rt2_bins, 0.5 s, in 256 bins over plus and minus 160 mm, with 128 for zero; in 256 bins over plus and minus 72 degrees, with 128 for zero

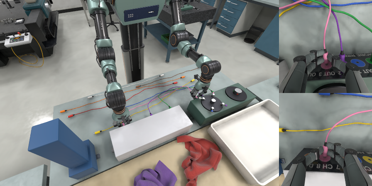R 585 -315 910, 0 0 -100, -11 99 0, 6, tips 0 -13 145, 12 11 146, -12 10 146. L 586 196 910, 2 0 -100, 14 99 0, 5, tips 0 12 145, 12 -11 146, -12 -10 146. Base. Camera 934 -335 1571, -61 22 -76, 38 93 -3

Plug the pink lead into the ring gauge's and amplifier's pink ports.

0 139 128 129 128 128 128 255 128 134 122 128 123 124 128 123 125 140 128 129 128 128 128 255 128 123 123 128 133 125 128 132 125 128 128 128
